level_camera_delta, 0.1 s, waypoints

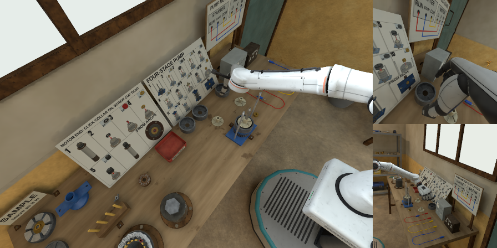R 174 703 698, -21 94 28, 48 -15 86, 72, tips 21 3 177, 21 130 178, 9 62 105, -14 57 94, -30 56 85. Base. Camera 802, -7 84 53, 100 8 0

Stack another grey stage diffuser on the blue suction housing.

R493519514500500500499t500500500i500500500m500500499r500500500l500500500
